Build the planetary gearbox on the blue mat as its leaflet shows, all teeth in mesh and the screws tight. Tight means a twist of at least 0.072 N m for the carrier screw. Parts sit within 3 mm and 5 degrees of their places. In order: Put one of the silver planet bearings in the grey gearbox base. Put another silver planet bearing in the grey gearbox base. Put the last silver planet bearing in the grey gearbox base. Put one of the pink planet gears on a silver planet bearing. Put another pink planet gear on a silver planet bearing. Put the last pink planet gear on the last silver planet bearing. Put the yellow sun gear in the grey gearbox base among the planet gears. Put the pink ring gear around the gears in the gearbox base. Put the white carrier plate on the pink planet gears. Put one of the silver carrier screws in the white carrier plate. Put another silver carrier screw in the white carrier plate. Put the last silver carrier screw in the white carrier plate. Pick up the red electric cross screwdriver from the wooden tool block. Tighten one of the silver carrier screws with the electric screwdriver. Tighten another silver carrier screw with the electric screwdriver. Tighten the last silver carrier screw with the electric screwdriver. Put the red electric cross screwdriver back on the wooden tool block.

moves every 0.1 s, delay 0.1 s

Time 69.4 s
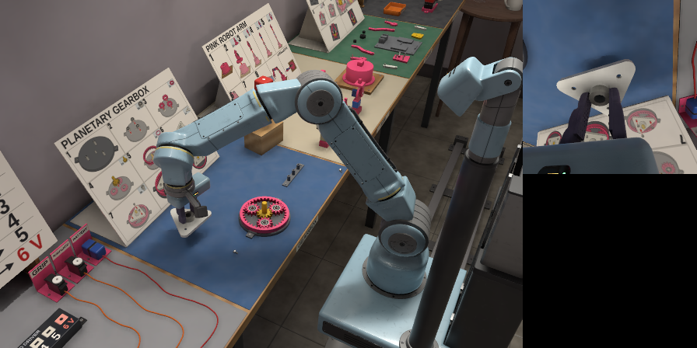C539 R451710470500600500435500424027e528632482

R554496517500497499500
R556500518500497499500
R556500517500496500500
R552500516500496500500
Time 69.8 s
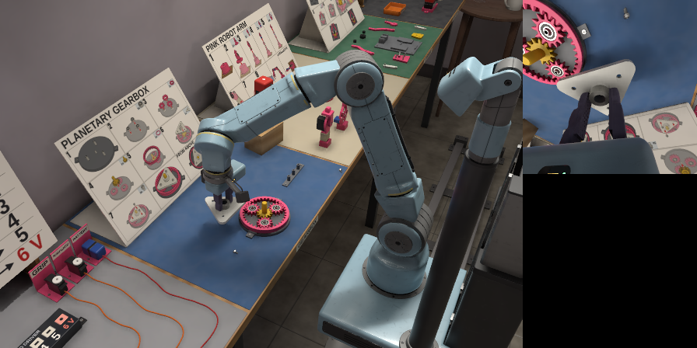C539 R471707476500600500438500421027e548621481

R545500514500497499500
R531500510
R518499506
R508500503
